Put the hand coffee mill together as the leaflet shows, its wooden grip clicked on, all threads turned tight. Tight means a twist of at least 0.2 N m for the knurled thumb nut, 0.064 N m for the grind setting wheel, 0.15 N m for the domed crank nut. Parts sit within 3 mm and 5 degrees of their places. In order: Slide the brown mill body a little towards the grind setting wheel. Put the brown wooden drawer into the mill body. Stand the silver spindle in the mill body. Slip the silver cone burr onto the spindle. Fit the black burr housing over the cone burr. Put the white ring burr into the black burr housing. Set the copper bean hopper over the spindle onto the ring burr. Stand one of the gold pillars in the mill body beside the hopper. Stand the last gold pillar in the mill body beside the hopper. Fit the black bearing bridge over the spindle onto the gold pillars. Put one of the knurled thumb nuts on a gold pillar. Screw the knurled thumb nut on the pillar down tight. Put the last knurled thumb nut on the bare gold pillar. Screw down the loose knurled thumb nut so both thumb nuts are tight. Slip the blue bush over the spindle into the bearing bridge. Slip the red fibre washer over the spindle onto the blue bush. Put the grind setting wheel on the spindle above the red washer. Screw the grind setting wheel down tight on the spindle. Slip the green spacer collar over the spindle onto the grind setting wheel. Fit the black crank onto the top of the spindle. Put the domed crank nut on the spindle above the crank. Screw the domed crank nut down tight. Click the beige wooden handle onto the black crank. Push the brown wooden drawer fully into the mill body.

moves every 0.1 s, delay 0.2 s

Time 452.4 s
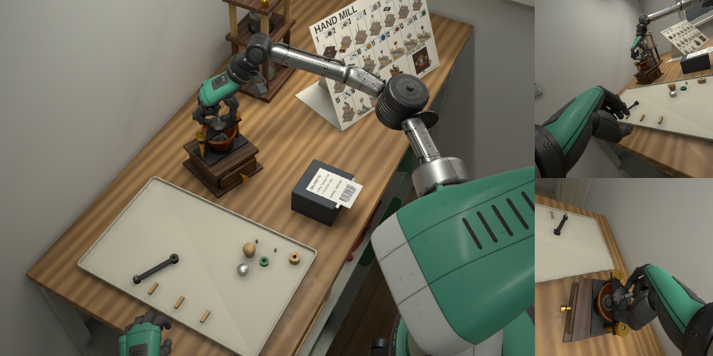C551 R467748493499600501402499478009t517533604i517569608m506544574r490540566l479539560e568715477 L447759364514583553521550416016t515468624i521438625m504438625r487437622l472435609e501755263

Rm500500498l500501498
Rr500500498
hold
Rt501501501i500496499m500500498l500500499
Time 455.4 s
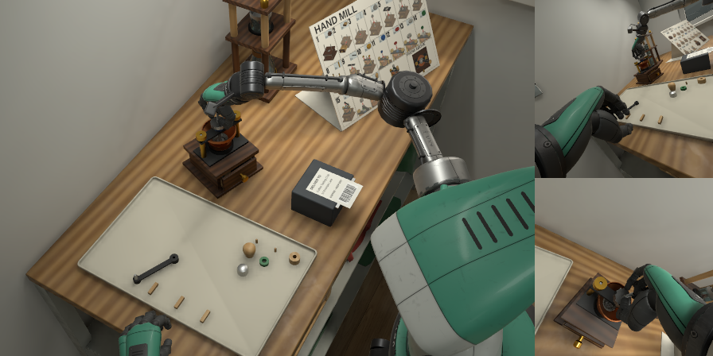C551 R467748493499600501435499576006t516535603i517567607m507544566r490542559l479541554e568713476 L447759364514584553521550416016t515468624i521438625m504438625r487437622l472435609e501755263

R500510500499518499500t503515494i503480489m500500499
R499510499500517499500t502516493
R499510499500517499500
R500510500499514498500t504517492i500478488r500501499
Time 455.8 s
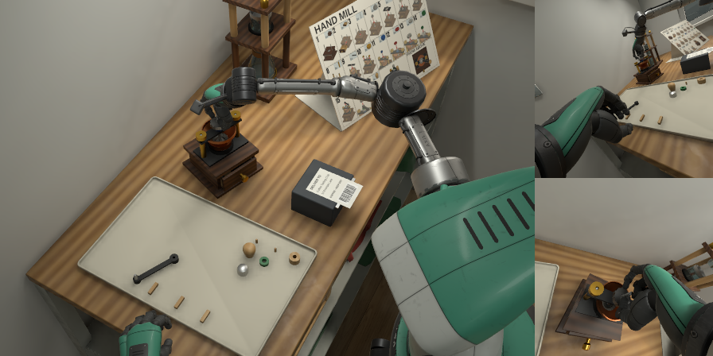C551 R468748493499600501453499588005t516535603i522567607m507544566r490542558l479541553e563711475 L448759364514584553521550416016t515468624i521438625m504438625r487437622l472435609e501755263

R500510500499508498500
Rt506518491i501477487m500501499l500501499
hold
R500510500500500499500t506519491i504476486
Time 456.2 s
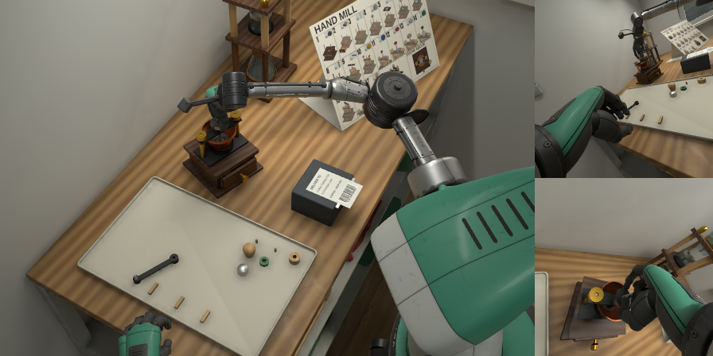C551 R468748493500600501467499594005t515535603i519567608m507544565r490542558l479541553e560711474 L447759364514584553521550416016t515468624i521438625m504438625r487437622l472435609e501755263

hold
Rt505520490i504475485m500500499r500500499
R499510500499501499500
R499510500499507499500t505521489i505475484
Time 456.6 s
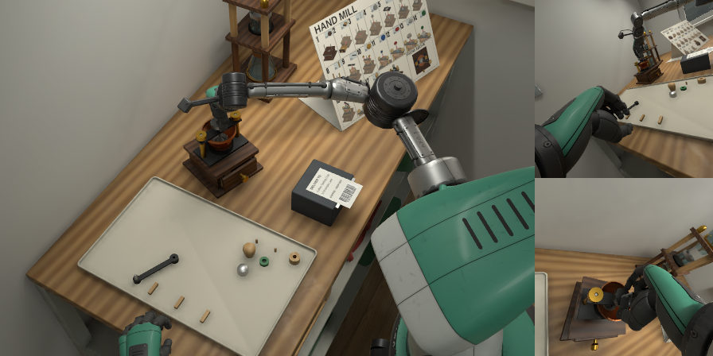C551 R468748493500600501467499594006t516535603i517567608m507545564r490543557l478542552e560711474 L447759364514584553521550416016t515468624i521438625m504438625r487437622l472435609e501755263

R499511499499513499500
R499512499500517499500t504522488i504474483l500500499
R499512499500518499500
R499512499499518499500
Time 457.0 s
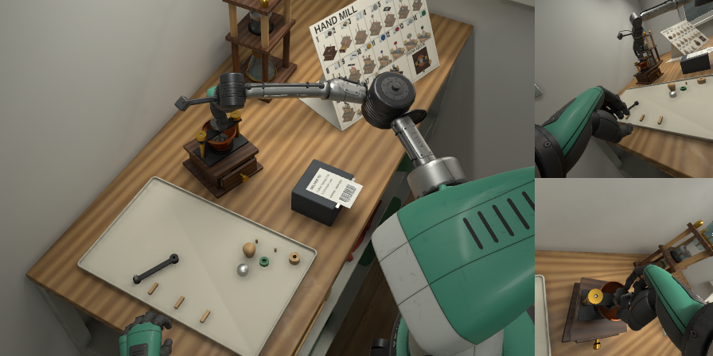C551 R468748493500600501481499598006t516535603i519567608m507545564r490542557l478542552e557710472 L447759364514584553521550416016t515468624i521438625m504438625r487437622l472435609e501755263

R499512499499518498500
R499512499499518498500
R499512499499517499500
R499512499499517499500
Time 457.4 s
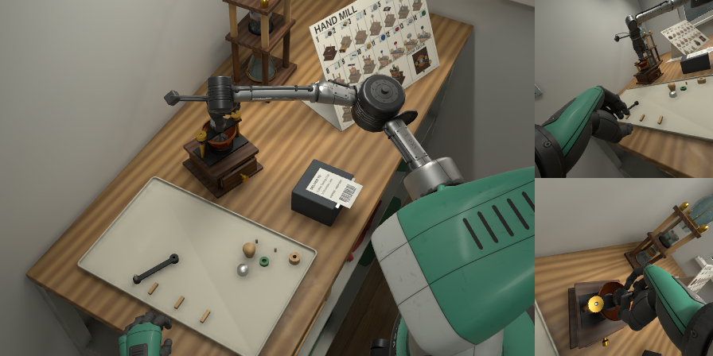C551 R468748493500600501506499600006t515535603i519567608m507545564r490542557l478542551e551710469 L447759364514584553521550416016t515468624i521438625m504438625r487437622l472435609e501755263

R499512499499517499500
R499512499499511499500
hold
hold
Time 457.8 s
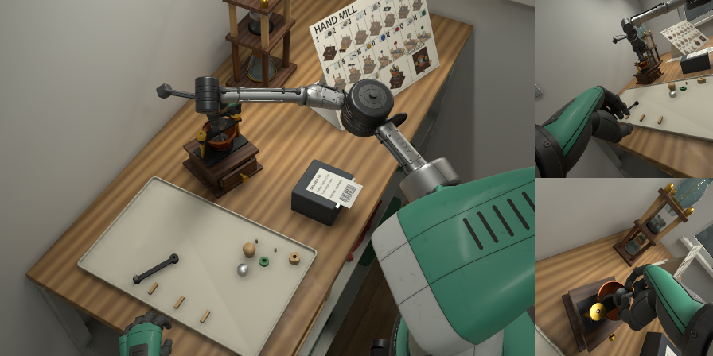C551 R468748493500600501526499597006t515535603i519567607m507545564r490542557l478542551e545710465 L447759364514584553521550416016t515468624i521438625m504438625r487437622l472435609e501755263

R498512499499501499500
R498512499499507499500
R498513499499513499500
R498513499499517499500
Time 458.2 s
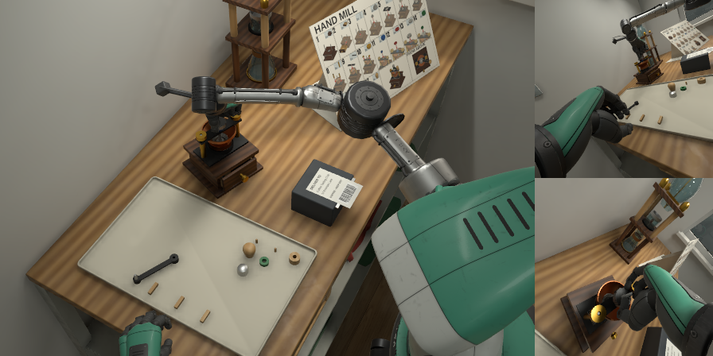C551 R468748493500600501530499595006t515535603i519567607m507545564r490542557l478542551e544710465 L448759364514584553521550416016t515468624i521438625m504438625r487437622l472435609e501755263

R498513499499517499500
R498513499499511499500
hold
hold
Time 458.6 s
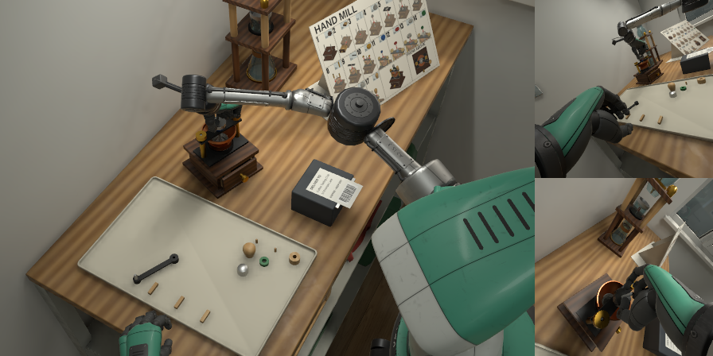C551 R468748493500600501549499587006t515535603i519567607m507545564r490542557l478542551e539710460 L447759364514583553521550416016t515468624i521438625m504438625r487437622l472435609e501755263

R498502502500500500500
hold
hold
R499503500
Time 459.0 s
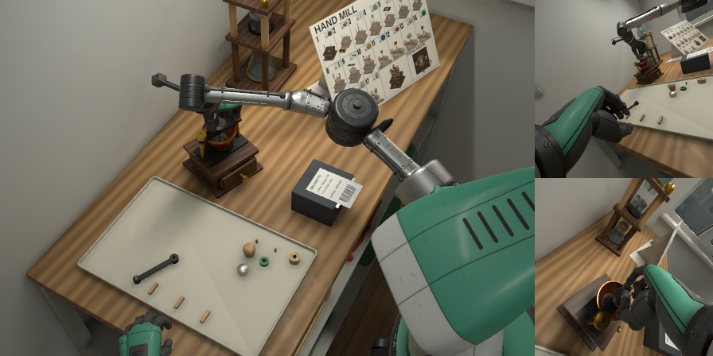C551 R468748493500600501549499587006t516535604i518567608m507545564r490542557l478542551e539710460 L447759364514584553521550416016t515468624i521438625m504438625r487437622l472435609e501755263

R500500501
Rt505522486i505474482m500500499r499501499
hold
R499501500
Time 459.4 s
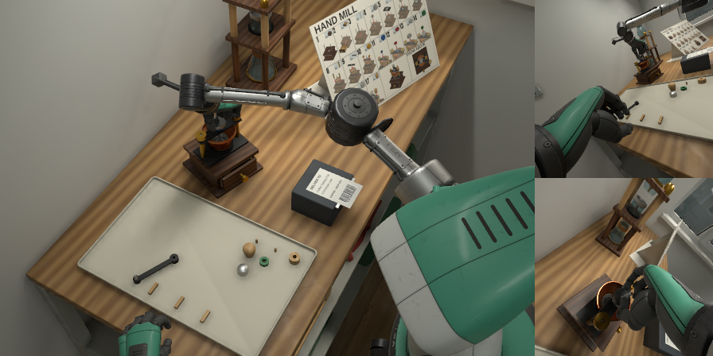C551 R468748493500600501549499587006t517535604i518566608m507545563r490543556l478542551e539710461 L447759364514584553521550416016t515468624i521438625m504438625r487437622l472435609e501755263

R500500500
hold
hold
hold
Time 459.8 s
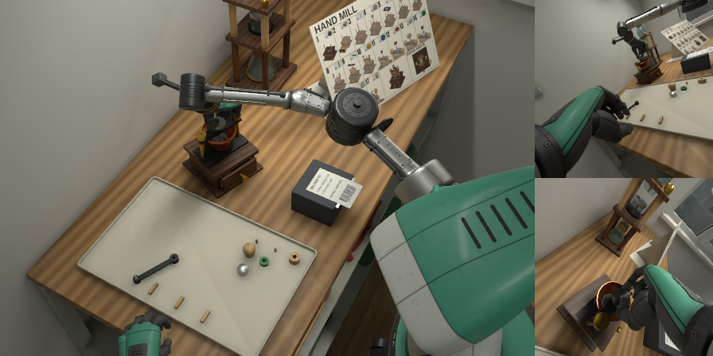C551 R468748493500600501549499587005t517535604i517566608m507545563r489543556l478542551e539710461 L447759364514584553521550416016t515468624i521438625m504438625r487437622l472435609e501755263

hold
Rt502514493i503484492
Rt500501499i500498499
Rt500499500i500501500
Rt500498500i500502500
Rt500497501i500503500
Rt500497501i500503500
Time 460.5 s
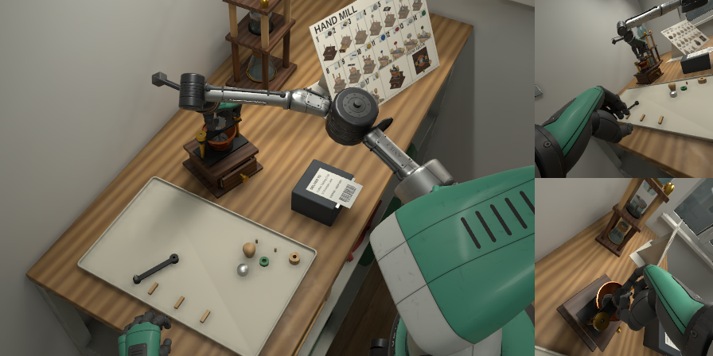C551 R468747493500600501550499587007t517534605i517567608m507545563r489543556l478542551e539710461 L447759364514584553521550416016t515468624i521438625m504438625r487437622l472435609e501755263

Rt499490502i499507500m500499504r500499502l500499501
Rt499485502i499508499m500498507r500498506l501498505
Rt498484502i499505499m500498508r500499504l500499504
Rt500486501m500500506r501497504l501499503
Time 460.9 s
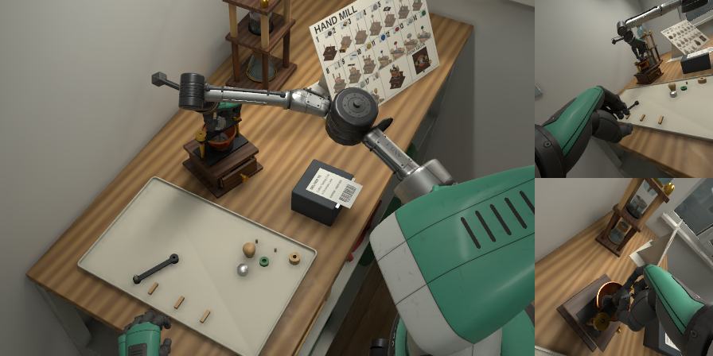C551 R468747493500600501550499587015t516528605i517572608m507544565r490542557l478541551e539710461 L447759364514584553521550416016t515468624i521438625m504438625r487437622l472435609e501755263

Rt500491499m500501504r501498504l501498503
Rt501500499m500501503l501499503
Rt500504499r500500502l501499502
Rr500500502l500500502
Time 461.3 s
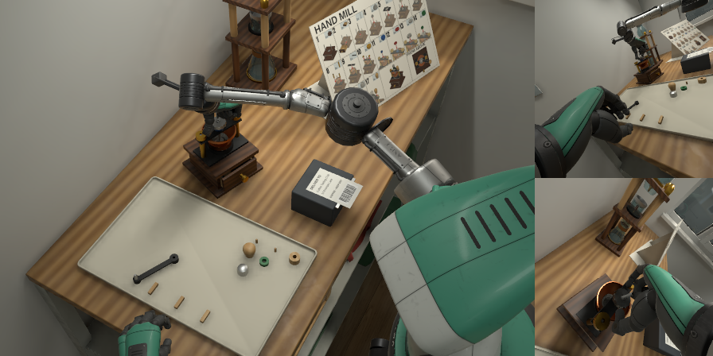C551 R468748493500600501550499587031t516514607i516576607m507544573r491539563l479538557e539710461 L447759364514584553521550416016t515468624i521438625m504438625r487437622l472435609e501755263

hold
Rt500501500r500501501
Rl500501501
hold
hold
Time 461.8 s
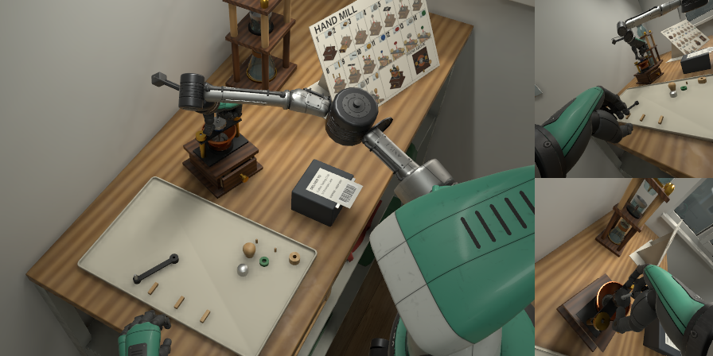C551 R468748493500600501550499587027t516518607i516576607m507544574r491540566l478539560e539710461 L447759364514584553521550416016t515468624i521438625m504438625r487437622l472435609e501755263

R500500499499500499500
hold
hold
hold
R499498498
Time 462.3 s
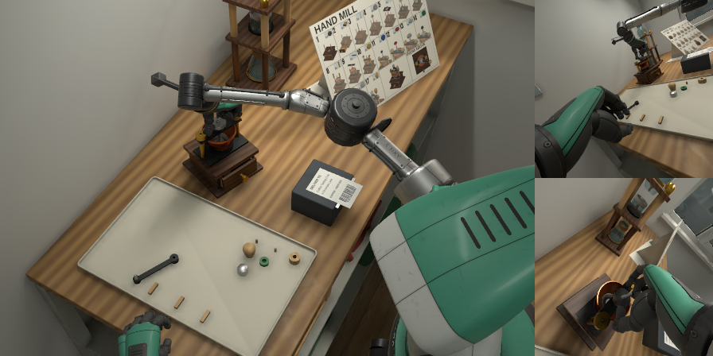C551 R468748493501600500550500587027t516518607i516576607m507544574r491540566l478539560e539710460 L447759364514584553521550416016t515468624i521438625m504438625r487437622l472435609e501755263

R498496497
R498490497
R499485498
R500487499
hold
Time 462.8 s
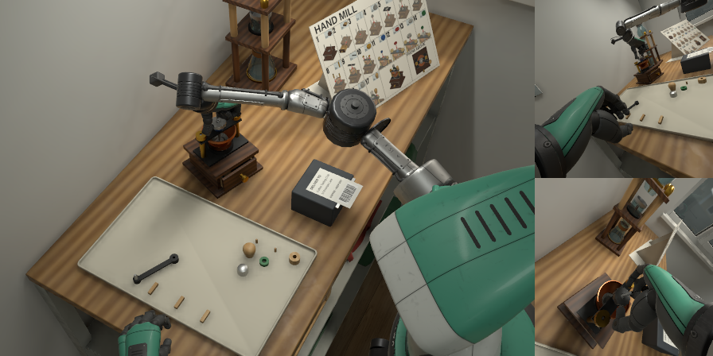C551 R467745492501600500549500587027t516518607i516576607m507544574r491540566l478539560e537709459 L447759364514584553521550416016t515468624i521438625m504438625r487437622l472435609e501755263

hold
hold
hold
R500504500
R500508501
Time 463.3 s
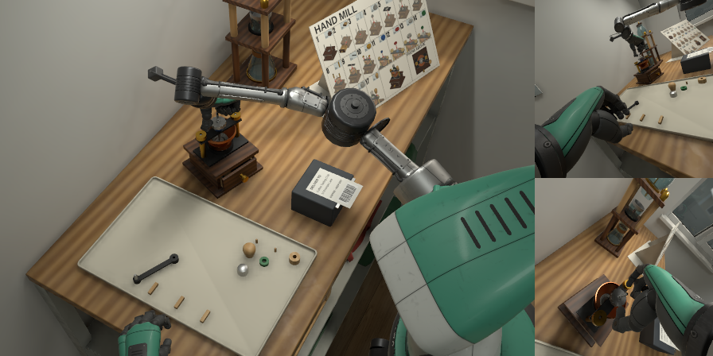C551 R467743492501600500550500587027t516518607i516576607m507544574r491540566l478539560e537708458 L447759364514584553521550416016t515468624i521438625m504438625r487437622l472435609e501755263

R500510501
R500509501
R500506501
hold
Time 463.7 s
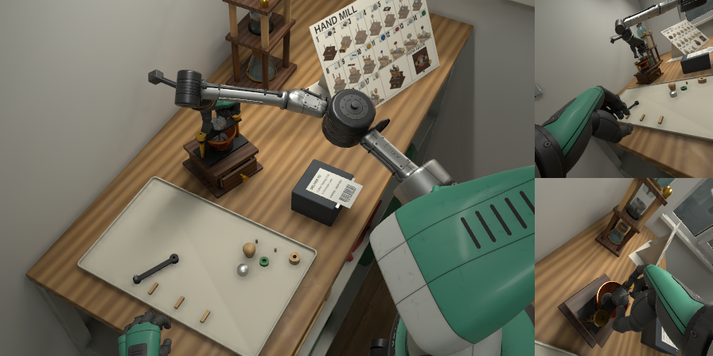C551 R467746492501600500550499587027t516518607i516576607m507544574r491540566l478539560e537710459 L447759364514584553521550416016t515468624i521438625m504438625r487437622l472435609e501755263

hold
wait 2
R501499500499500499500
hold
hold
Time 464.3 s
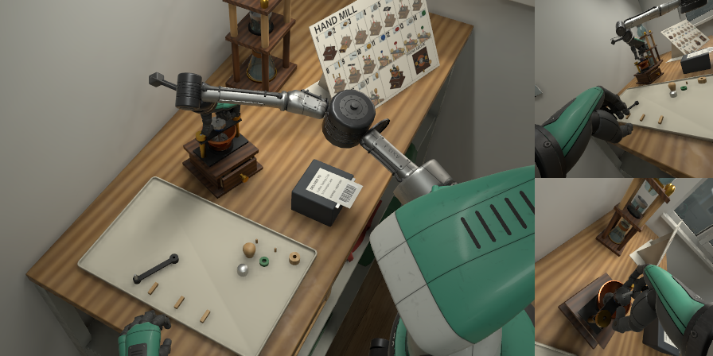C551 R467747492501600500550500587027t516518607i516576607m507544574r491540566l478539560e537710459 L447759364514584553521550416016t515468624i521438625m504438625r487437622l472435609e501755263

hold
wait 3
R500492500
R500485500
R500480499
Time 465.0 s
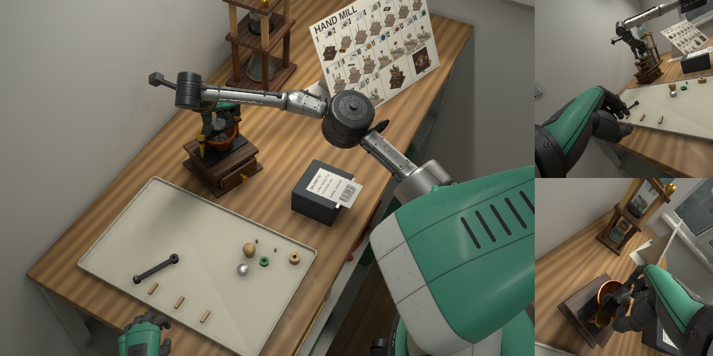C551 R467746492502600499550500587027t516518607i516576607m507544574r491540566l478539560e537710459 L447759364514584553521550416016t515468624i521438625m504438625r487437622l472435609e501755263

R500481499
R500488499
R500496500
hold
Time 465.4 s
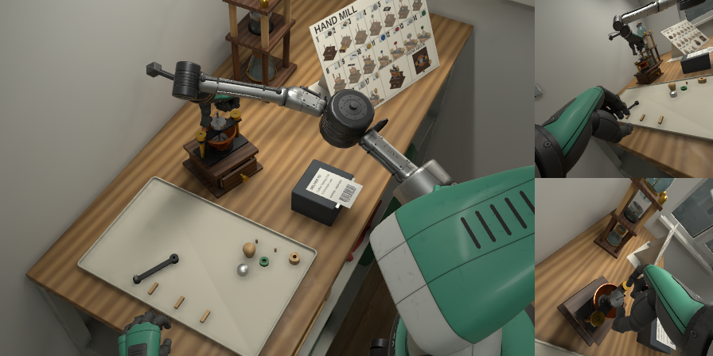C551 R467739492502600499550500587027t516518607i516576607m507544574r491540566l478539560e536707456 L447759364514584553521550416016t515468624i521438625m504438625r487437622l472435609e501755263

hold
R501503500
R501508500
R501513500
R500516501
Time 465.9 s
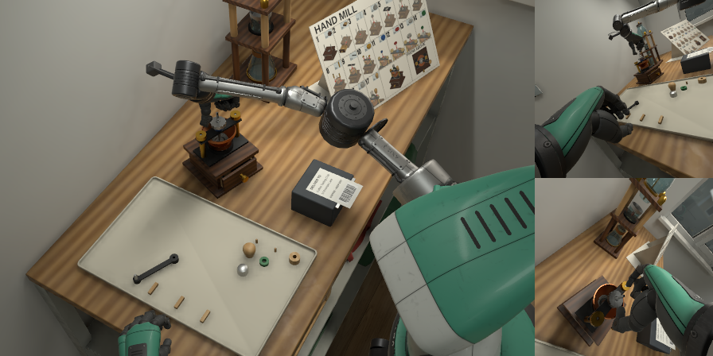C551 R467741492502600499549500587027t516518607i516576607m507544574r491540566l478539560e536708457 L447759364514584553521550416016t515468624i521438625m504438625r487437622l472435609e501755263

R500514501
R500511500
Re502499501
R501502500
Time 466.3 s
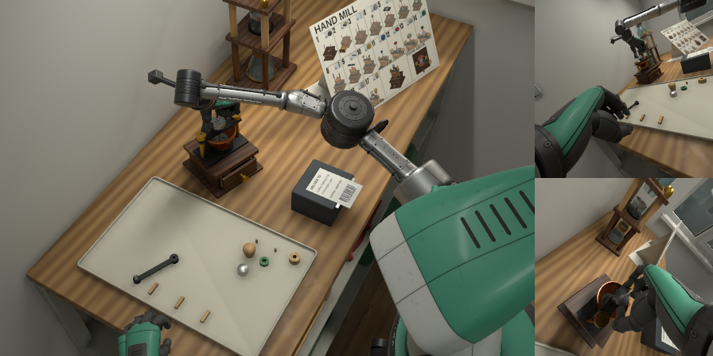C551 R467747492502600499550500587027t516518607i516576607m507544574r491540566l478539560e537711459 L447759364514584553521550416016t515468624i521438625m504438625r487437622l472435609e501755263

hold
hold
R500499500501487501500
R500499501501473501500
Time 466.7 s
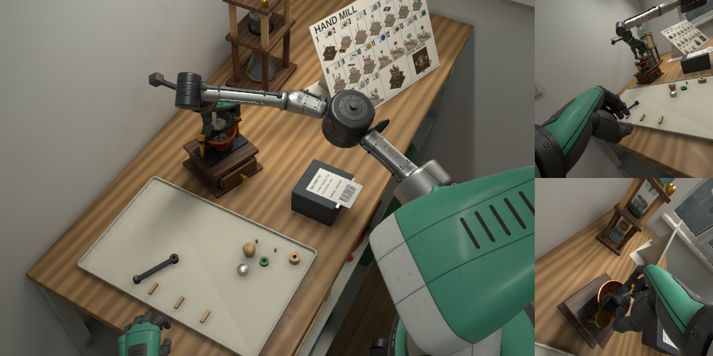C551 R467747492502600499548500587027t516518607i516576607m507544574r491540566l478539560e537710459 L447759364514584553521550416016t515468624i521438625m504438625r487437622l472435609e500755263

R501498502501459500500
R500499502500450500500e544502529
R500499501500446500500
R500499500500445500500
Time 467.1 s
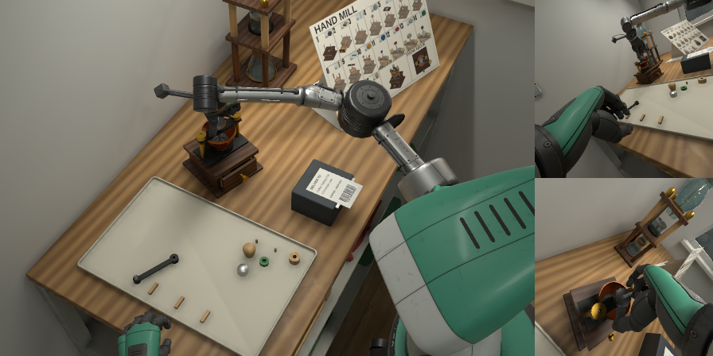C551 R467747493501600501499499600027t516518607i516576607m507544574r491540566l478539560e551710469 L447759364514584553521550416016t515468624i521438625m504438625r487437622l472435609e501755263

R500499501500444500500
R499500501500444500500e535512513
R499500501500445500500
R499500500500445500500
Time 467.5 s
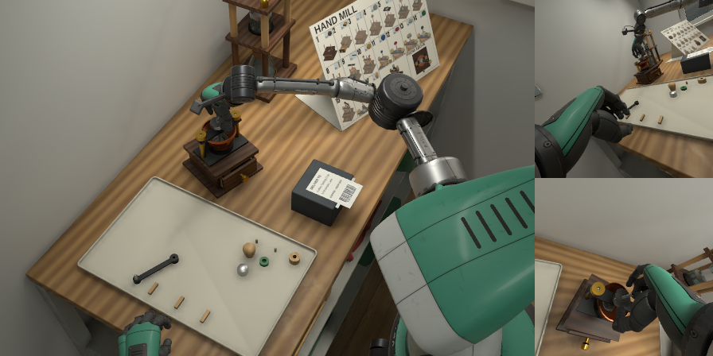C551 R467747493501600501429500570027t516518607i516576607m507544574r491540566l478539560e568715477 L447759364514584553521550416016t515468624i521438625m504438625r487437622l472435609e501755263

R500500501499445500500
R499501501499445500500
R499501500499444500500
R499501499499446500500e463497489
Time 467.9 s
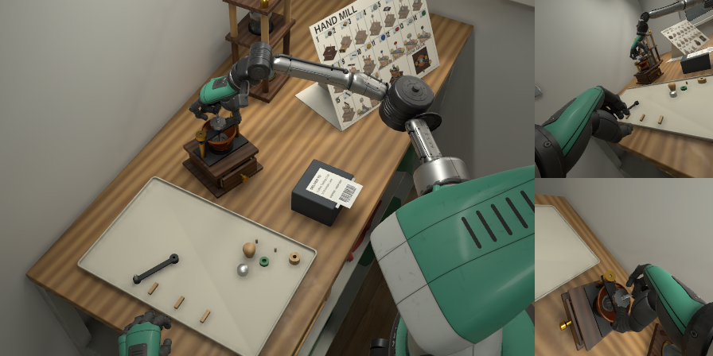C551 R467747493500600501400500500027t516518607i516576607m507544574r491540566l478539560e570718478 L447759364514584553521550416016t515468624i521438625m504438625r487437622l472435609e501755263

R499500498500453500500
R499499498500463501500t500503500i500497500
R500500498500478500500t501505500i501495501
hold
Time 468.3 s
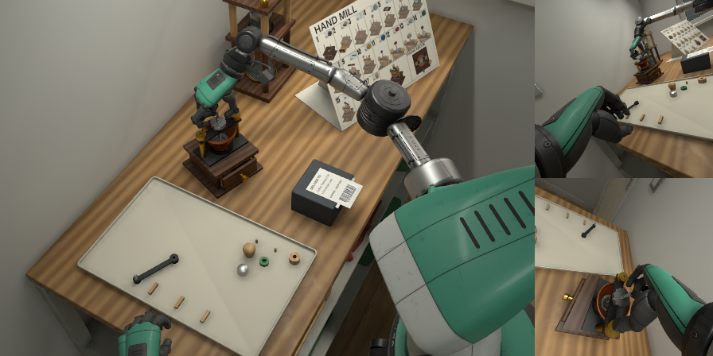C551 R466747493499600500421499439026t516519607i516575607m507544574r491540566l478539560e555717473 L447759364514584553521550416016t515468624i521438625m504438625r487437622l472435609e500755263

Rt500499500i500495500
R501500500500500500500t500497500i500495500
Ri501495500
Ri501495500
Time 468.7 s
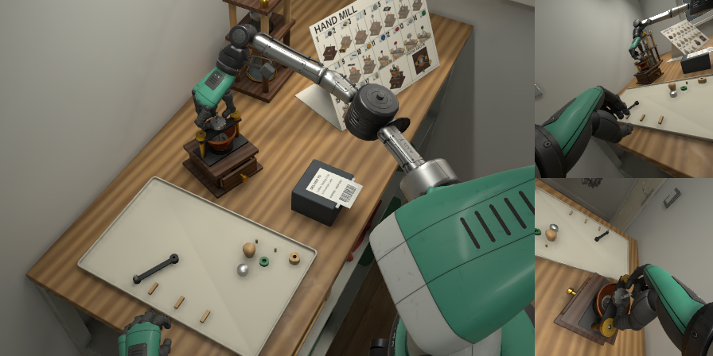C551 R466747493499600500426499433021t516520607i517569608m507544574r491540566l478539560e552717471 L447759364514584553521550416016t515468624i521438625m504438625r487437622l472435609e500755263

Ri501495500
Rt500502499i500498499
Rt500505499i500497498m500500498r499500498l501500498
Ri500496497m500500497r499500497l501500497
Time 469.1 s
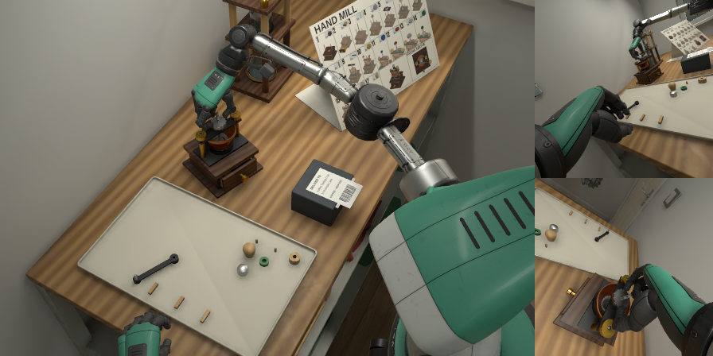C551 R466747492499600500426499433020t516519606i518565608m507544574r491540566l478539560e551717471 L447759364514584553521550416016t515468624i521438625m504438625r487437622l472435609e500755263

Rt500506499i501493497m500500497
R500500500500502500500m500500497r500500497l500500497
R500501501500514500500i502490496m500500497r500500497
R500502501500528500500t500505497m500500497l501501498
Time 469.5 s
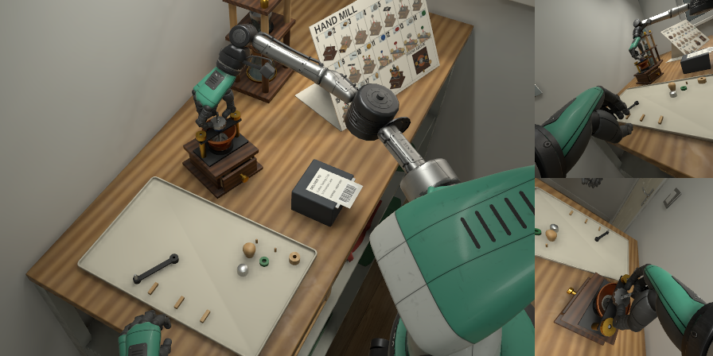C551 R466747493499600500424499435018t517522607i517567609m507544570r490540562l479539556e552717471 L447759364514584553521550416016t515468624i521438625m504438625r487437622l472435609e500755263

R501503502500541500500t500506497m500500497r500501497l501501498
R501502502500550501500e543500515
R500502501500554501500m500500497r500501497l500500498
R500502500500555501500
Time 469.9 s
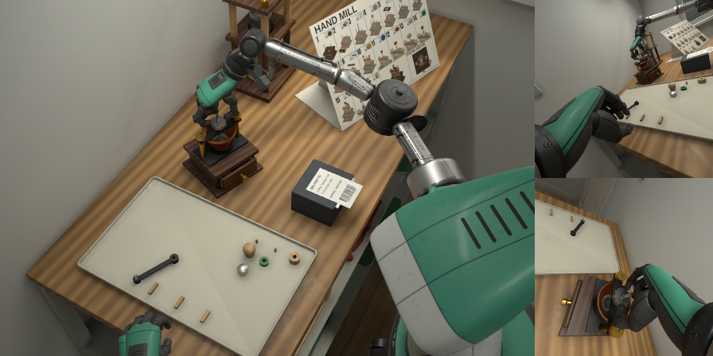C551 R467747493500600501401500489018t517522607i517567609m507544567r490541559l479540554e566718477 L447759364514584553521550416016t515468624i521438625m504438625r487437622l472435609e501755263

R500502500500556501500m500500497r500501498l500501498
R500501500500558501500
R500501499500559501500e481486492
R500501499500559501500m500501499r500501499l500501499
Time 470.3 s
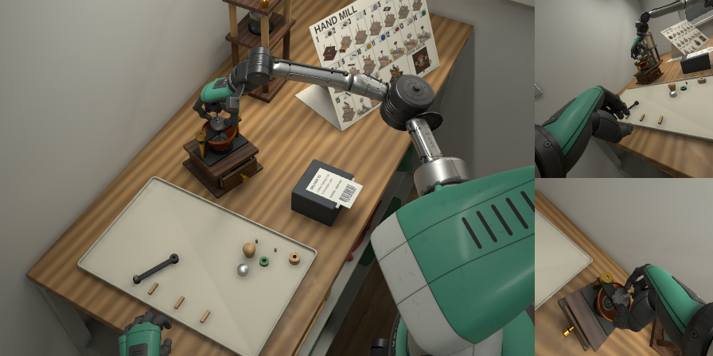C551 R467747493500600500422500563018t517523607i517568609m507544563r490542557l478541552e570716478 L447759364514584553521550416016t515468624i521438625m504438625r487437622l472435609e501755263

R500501499501558500500
R499501499501558500500
R499501498500558500500e451490472
R499502498500558500500
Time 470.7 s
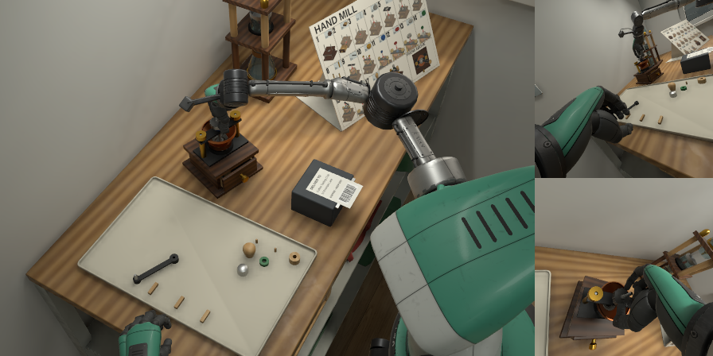C551 R468747493500600500482500598019t516523607i517568609m507545563r490542556l478542551e556711472 L447759364514584553521550416016t515468624i521438625m504438625r487437622l472435609e501755263

R499502498500551500500
R499502497500541499500t500505498i501491496
R499502498500526499500t501502499i501496498
Rt500499500i500500501
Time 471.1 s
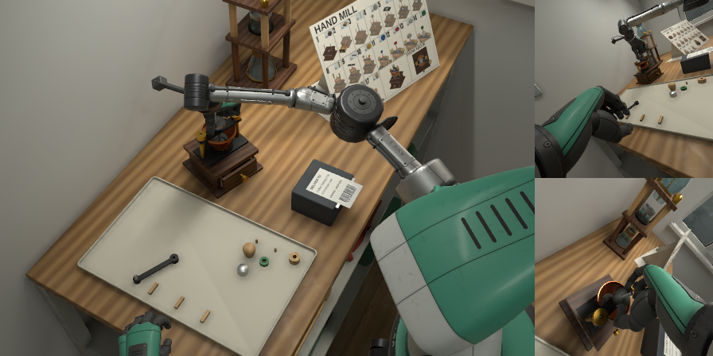C551 R468747493501600500554499584018t516523607i517568609m507545563r490542556l478542551e538710460 L447759364514584553521550416016t515468624i521438625m504438625r487437622l472435609e500755263

Rt500498500i500501500
Rt500497500i500502500
Rt500497500i500502500
Rt500496500i500505500m500500501
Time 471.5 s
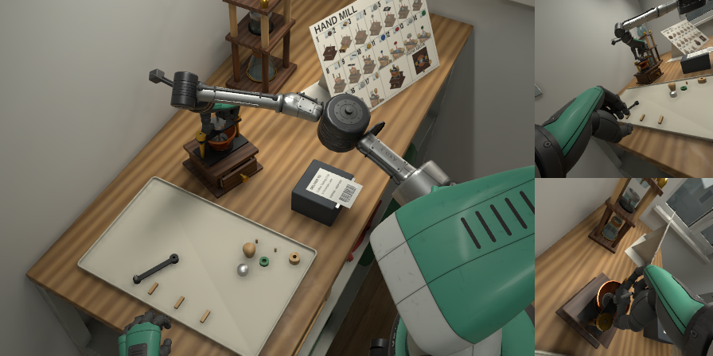C551 R467748493502600500558499581021t516521607i517569609m507545563r490542556l478542551e535711457 L447759364514584553521550416016t515468624i521438625m504438625r487437622l472435609e501755263

Rt500496500i499508499m500499505r500498503l500499501
Rt500499500m500498507r500498506l501498505
Ri499502499m500498508r500499505l500498504
Rm500500506r500500503l501498506
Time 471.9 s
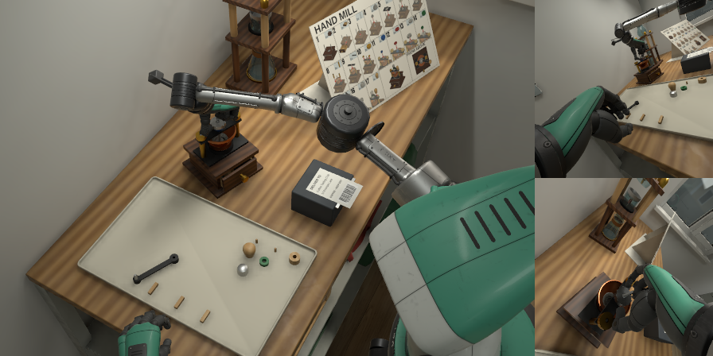C551 R467748492502600500558499581028t516517607i516577608m507544567r490541559l478541552e534711457 L447759364514584553521550416016t515468624i521438625m504438625r487437622l472435609e501755263

R500498500500489500500i500498500m500501504r500500502
R500497501500475500500r500500502l501500504e524492521
R501496502500461500500m500500502r500500502l500500502
R501498502500450500500r500500502
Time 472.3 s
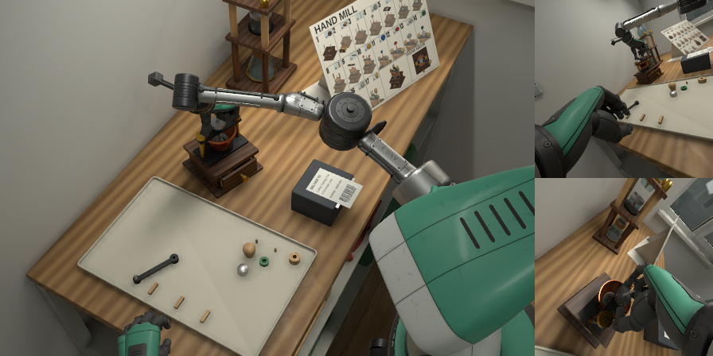C551 R467747493502600501538499592027t516518607i516576608m507544573r490541563l479539559e539710460 L447759364514584553521550416016t515468624i521438625m504438625r487437622l472435609e501755263

R500499502500444500500r500500502
R500500501500443500500e548508527
R500500501500443500500r500500502
R500500500500443500500
